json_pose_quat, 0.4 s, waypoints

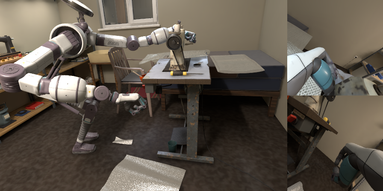R 557 -632 622, 42 -1 -91, 91 -3 42, 0, tips 24 44 133, 27 73 136, 8 54 93. L 1072 23 909, -24 -89 -38, -97 18 19, 0, tips 30 -54 100, 26 -59 153, 8 -54 93. Base. Camera 522 -1602 1132, 6 92 -39, 99 -10 -8
{"right": {"position": [0.557, -0.632, 0.622], "rotation": [0.153, 0.700, 0.681, 0.152], "gripper": 0.000, "thumb": [0.024, 0.044, 0.133], "index": [0.027, 0.073, 0.136], "middle": [0.008, 0.054, 0.093]}, "left": {"position": [1.072, 0.023, 0.909], "rotation": [0.475, 0.570, -0.604, 0.291], "gripper": 0.000, "thumb": [0.030, -0.054, 0.100], "index": [0.026, -0.059, 0.153], "middle": [0.008, -0.054, 0.093]}, "base": [0.000, 0.000, 0.000]}

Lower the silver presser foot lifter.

{"right": {"thumb": [0.025, 0.045, 0.133], "middle": [0.008, 0.055, 0.092]}, "left": {"position": [1.072, 0.020, 0.876], "rotation": [0.463, 0.589, -0.585, 0.310], "thumb": [0.030, -0.055, 0.099], "index": [0.026, -0.059, 0.154]}}
